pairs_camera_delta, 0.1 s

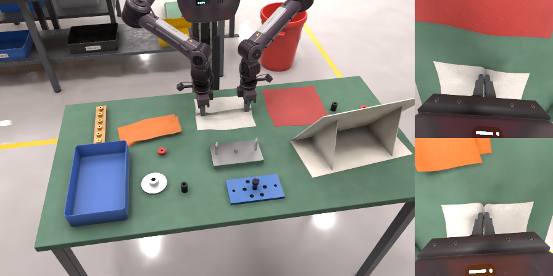R -20 -110 1503, 2 70 72, -15 -71 69, 2. L 171 -130 1519, 2 70 71, 14 70 -70, 3. Base. Camera 1872, -1 -70 -72

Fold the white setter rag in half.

R: position x=-1 y=-7 z=-7 rotation rx=+0.1 ry=+0.0 rz=+0.2 grip=-2 | L: position x=+1 y=-6 z=-6 rotation rx=+0.1 ry=+0.0 rz=-0.1 grip=-2 | base forward=+0 left=+0 turn_left=+0.0
